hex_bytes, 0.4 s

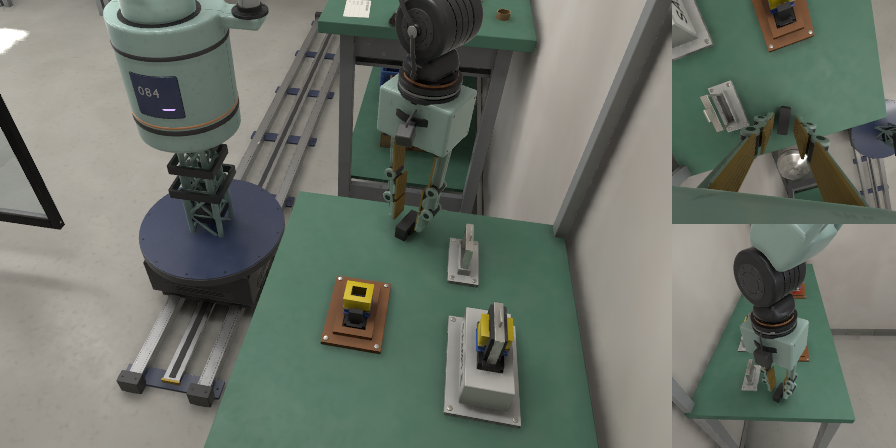R 135 626 674, 0 100 0, -80 0 61, 41. Camera 676, 1 70 71, 100 -1 0

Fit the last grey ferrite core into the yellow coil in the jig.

802803842800800800C4D
